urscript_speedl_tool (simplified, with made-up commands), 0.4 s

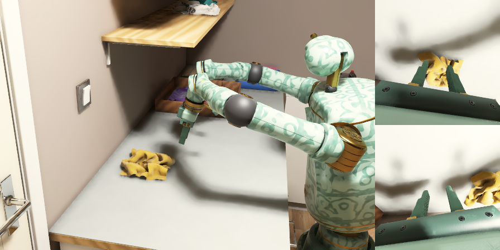R 31 616 1517, -25 97 5, -7 3 -100, 38. L 4 617 1326, -23 97 4, -19 0 -98, 41. Base. Camera 740, 1 39 92, 100 -3 0

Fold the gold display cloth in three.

right: speedl(in_tool([0.000, 0.000, 0.000, 0.00, 0.00, 0.00]), a=5)
right: rq_move(167)
left: speedl(in_tool([0.000, 0.000, 0.000, 0.00, 0.00, 0.00]), a=5)
left: rq_move(161)
set_base([0.000, 0.190, -0.008])
